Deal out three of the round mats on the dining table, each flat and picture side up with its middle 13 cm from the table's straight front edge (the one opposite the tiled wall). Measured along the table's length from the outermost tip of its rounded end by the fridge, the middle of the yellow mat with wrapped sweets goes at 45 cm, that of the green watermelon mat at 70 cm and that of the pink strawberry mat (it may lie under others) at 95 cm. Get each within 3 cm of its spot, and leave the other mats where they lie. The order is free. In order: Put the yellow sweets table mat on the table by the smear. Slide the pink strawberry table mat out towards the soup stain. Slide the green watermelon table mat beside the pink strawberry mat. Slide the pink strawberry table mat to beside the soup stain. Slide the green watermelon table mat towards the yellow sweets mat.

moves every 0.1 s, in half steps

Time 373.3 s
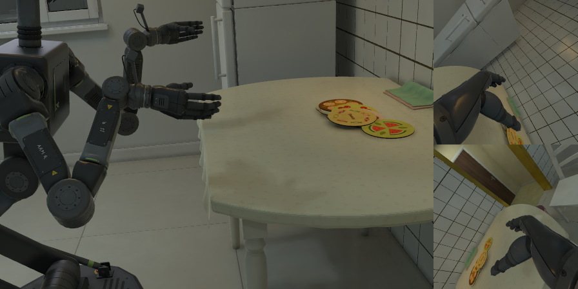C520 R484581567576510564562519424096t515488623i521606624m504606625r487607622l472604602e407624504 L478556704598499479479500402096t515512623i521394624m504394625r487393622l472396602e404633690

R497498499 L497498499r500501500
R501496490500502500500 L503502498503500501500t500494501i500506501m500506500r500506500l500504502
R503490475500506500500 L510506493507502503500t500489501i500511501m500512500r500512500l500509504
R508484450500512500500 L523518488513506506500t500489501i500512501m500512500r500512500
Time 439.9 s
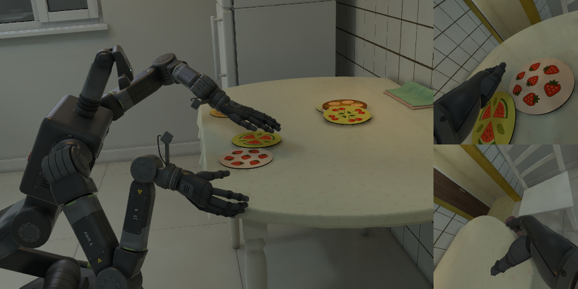C520 R500633529590524538532523408096t515488623i521606624m504606625r487607622l472604602e422687517 L517636619526596488416528546029t556396574i527359600m504347603r483355598l460377585e448592706

L545498547493494493500
L531500533494496494500e498514511
L515502516e497504507
L506500506499498498500i500497496
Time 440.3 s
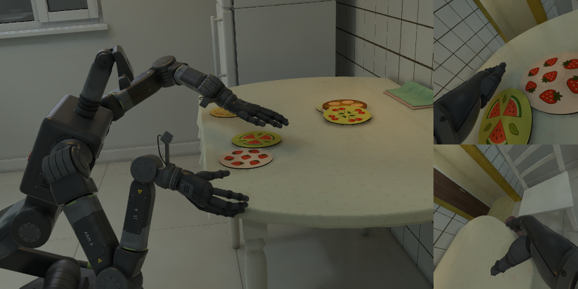C520 R500632529590523538532523408096t515488623i521606624m504606625r487607622l472604602e422687517 L523636625529595485416532543029t556396574i527359600m504347602r483355598l460377585e446594710

hold
hold
hold
Lt500500501i500499498m500501501
Lt500505507i501506506m500521516r500509509l500501501
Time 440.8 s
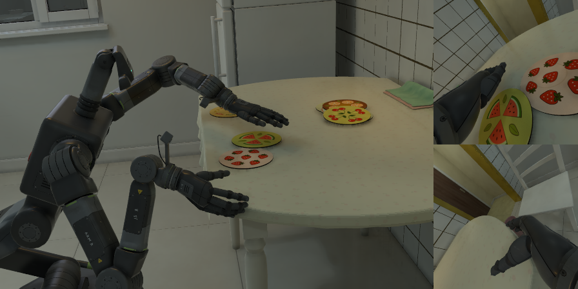C520 R500632529590523538532523408096t515488623i521606624m504606625r487607622l472604602e423687516 L523636625529595485416532543028t556397575i527359600m504348603r483356598l460377585e446594710

Lt496512514i502518515m500578521r503552524l503524516
Lt488518517i502526518m501608484r506596502l511567513
Lt478520513i502521512m501587446r507594454l517582479
L498498501t482514507i501512505m501539445r505556442l513558456
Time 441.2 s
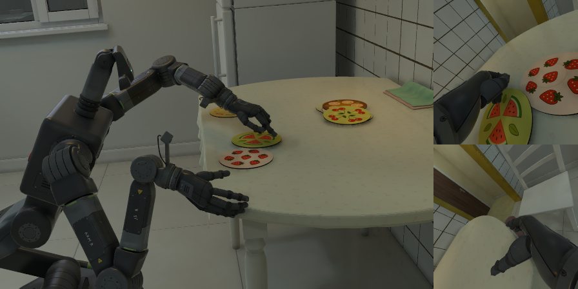C520 R500633529590524538532523408096t515488623i521606624m504606625r487607622l472604602e423687516 L523636625529595485416532543000t539416593i528389622m505460582r490461585l472456587e446594710

Lt489508503i500505501l508520457
Lt497503500i500504501m500500493l503501481
Lt500502501i500497498m500499495r500499494l501499495
L497504502t500501500i501495497l501500497
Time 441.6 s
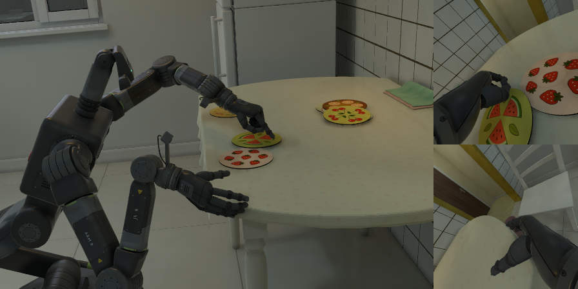C520 R500633529590524538532523408096t515488623i521606624m504606625r487607622l472604602e423687516 L523636625529595485416532543000t533422595i528395625m505460566r490463561l478462556e446594710

L497516502i501494497
L495528503t500500499i501495497
L495536503i501496497
L497536502
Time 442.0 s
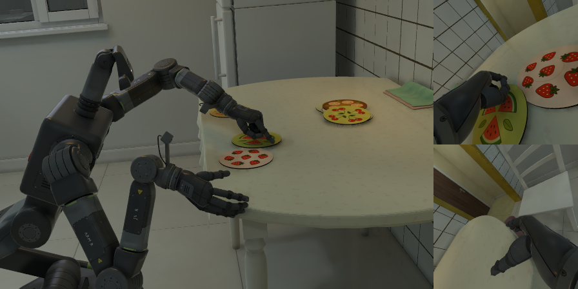C520 R500633529590524538532523408096t515488623i521606624m504606625r487607622l472604602e423687516 L523642625529595485416532543000t533422594i529394624m505460564r490463559l478462554e447597711

L497532502t499500500
L494522506
L489510517
L486502526i500497498
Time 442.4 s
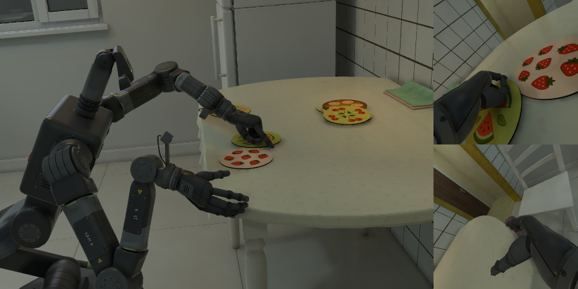C520 R500633529590523538532523408096t515488623i521606624m504606625r487607622l472604602e423687516 L522645627529594485416533543000t532422594i529391623m505460564r490463559l478462554e447600712

L481500534i499498498
L480500535i499498497e477500527
L477500539e474500529
L475498542500498500500i500499497e469500532
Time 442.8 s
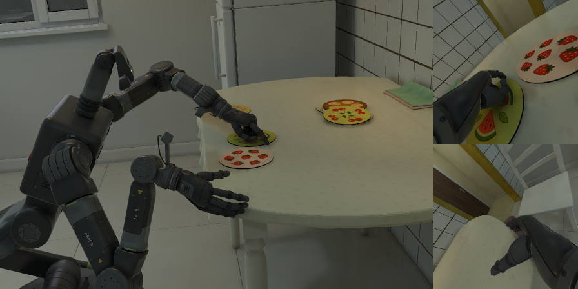C520 R501633529590524538533523408096t515488623i521606624m504606625r487607622l472604602e423688516 L518646634529595485416533543000t532422594i529389620m505460564r490463559l478462554e442600718

L470496546500496500500i500500498
L467496545500494500500i500501500
L469498544501494502500i500502502
L472498542500494500500i500501502
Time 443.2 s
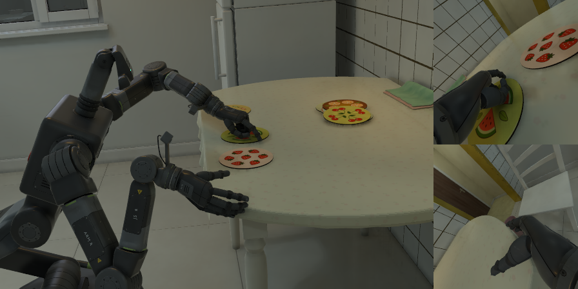C520 R500633529590524538532523408096t515488623i521606624m504606625r487607622l472604602e422687517 L512645643530595486414533539000t532422594i529389620m505460564r490463559l478462554e434601725

L473498536500494500500
L480500525500494500500i500502501
L490500514
Li500503502
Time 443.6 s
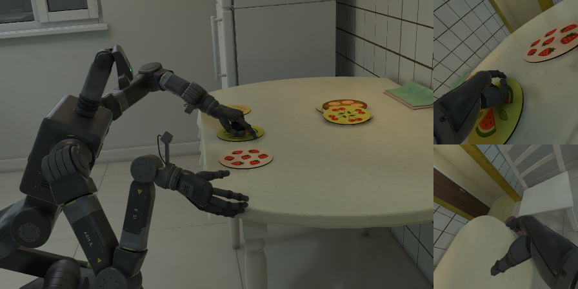C520 R500633529590524538532523408096t515488623i521606624m504606625r487607622l472604602e422687517 L509645647531594487413533537000t532422594i529388621m505460564r490463559l478462554e430603729

L498500501501500502500i499504502
hold
hold
L495500510
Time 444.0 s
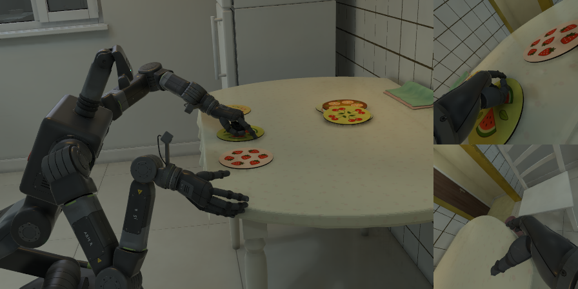C520 R500633529590524538532523408096t515488623i521606624m504606625r487607622l472604602e422687517 L509645647530594487413533537000t532422594i529388621m505460564r490463559l478462554e430603729

L490500521
L488500529i499505501
L490500528e478498514
L493500519
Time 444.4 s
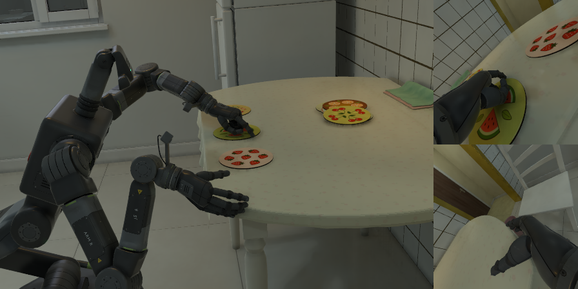C520 R500633529590524538533523408096t515488623i521606624m504606625r487607622l472604602e422687517 L507645652530594487413533537000t532422594i529390621m505460564r490463559l478462554e426604732

hold
Li499504502
L497500499
hold
L499494498
L501482494
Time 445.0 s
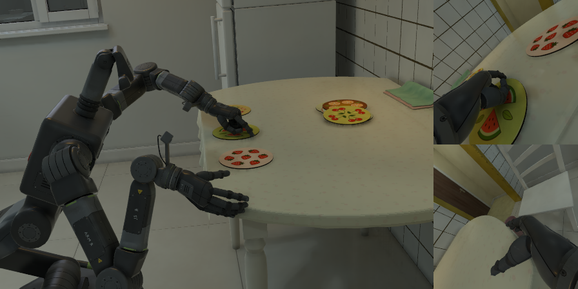C520 R500633529590524538532523408096t515488623i521606624m504606625r487607622l472604602e423688516 L507645653530594487413533537000t532422594i529391622m505460564r490463559l478462554e425603732

L501462490
L497440488i500501500
L487420494i500498499
L474408500498498497500i501497499
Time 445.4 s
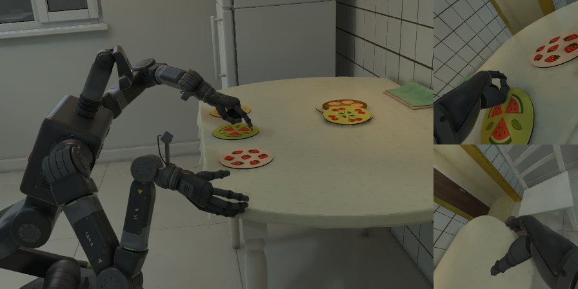C520 R500632529590524538532523408096t515488623i521606624m504606625r487607622l472604602e423687516 L506633651530595487413533537000t532422594i528392622m505460564r490463559l478462554e425599731

L462404508497494492500
L450414516496492491500
L452432517496492491500i500499500e467506519
L458454516497492492500e478518517
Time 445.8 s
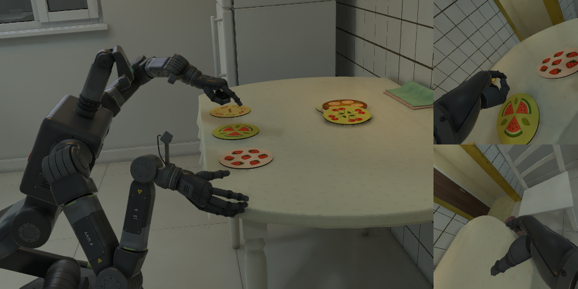C520 R500632529590523538533523408096t515488623i521606624m504606625r487607622l472604602e423687516 L498618654537592486413539531000t532422594i529390622m505460564r490463559l478462554e418597734

L473474510498494494500e490520511
hold
L496494501
hold
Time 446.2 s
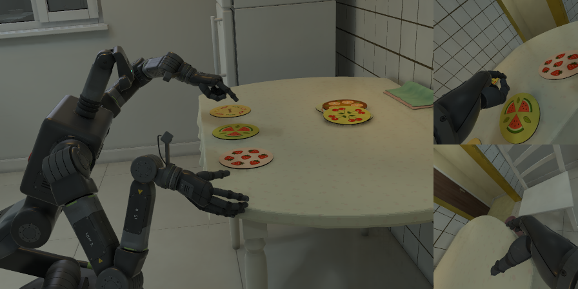C520 R500632529590524538532523408096t515488623i521606624m504606625r487607622l472604602e423688516 L496616655539591487414541529000t532422594i529390622m505460564r490463559l478462554e416599736

hold
hold
hold
hold
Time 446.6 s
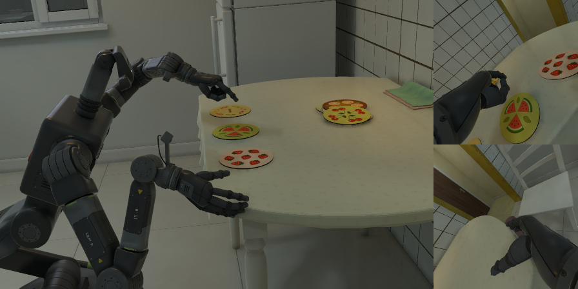C520 R500633529590524538532523408096t515488623i521606624m504606625r487607622l472604602e423688516 L495616655539591487414541529000t532422594i529390622m505460564r490463559l478462554e416599736

hold
hold
hold
hold
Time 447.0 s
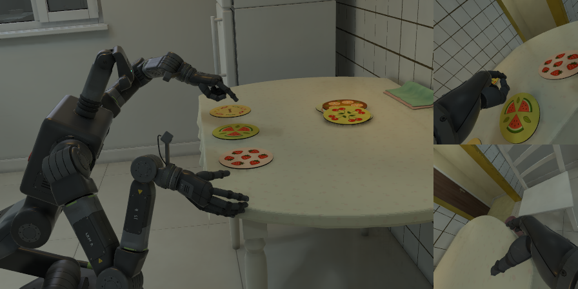C520 R500633529590524538532523408096t515488623i521606624m504606625r487607622l472604602e423688516 L495616655539591487414541529000t532422594i529390622m505460564r490463559l478462554e416599736

done
